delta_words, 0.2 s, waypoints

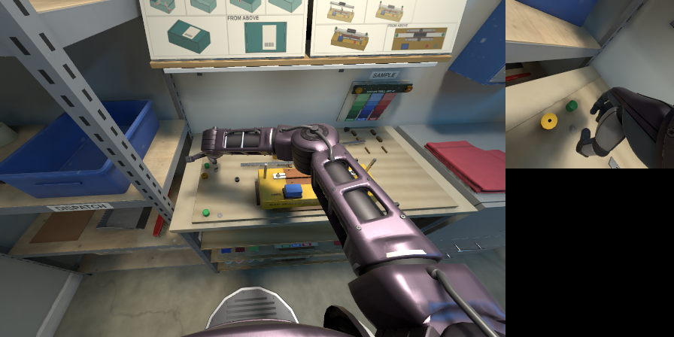R -150 477 447, 0 100 0, -33 0 95, 16, tips 13 19 90, 14 59 91, 5 36 63, -8 34 55, -18 32 50. Base. Camera 543, 0 75 66, 100 0 0

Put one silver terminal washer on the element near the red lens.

R down 12 away 1t500500500i500500501m500500500r500500500l500500500 B500500500
